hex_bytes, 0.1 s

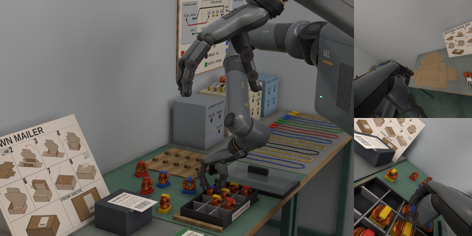R 113 633 1521, -8 100 3, -87 -8 49, 19, tips 17 28 124, 25 64 125, 6 64 125, -14 43 57. L 73 184 871, 0 100 0, 99 0 14, 96, tips 17 13 122, 29 -106 123, 6 -107 125, -18 -107 121. Base. Camera 687, 0 27 96, 100 -1 0

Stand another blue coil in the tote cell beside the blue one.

7FF8007E4800800800BE77FF7E480080782380080081D8007FF7F9819800800800800800800000800800800800800800800800800800800800800800800
